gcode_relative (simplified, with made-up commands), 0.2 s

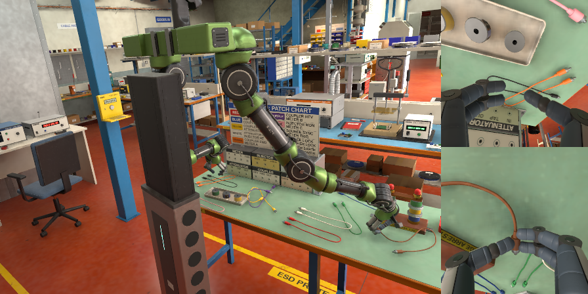R 556 -523 21, 11 25 -96, -92 40 0, 3, tips 0 -8 126, 12 11 130, -12 12 132. L 373 319 110, 25 12 -96, -43 90 1, 26, tips 0 22 129, 12 -21 131, -12 -21 131. Base. Camera -623 -970 838, 59 74 -33, 76 -65 -9

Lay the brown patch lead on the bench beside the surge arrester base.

T1 G91 G1 X0.0 Y-0.1 Z-8.8 A0.0 B0.0 C0.0 S0.0
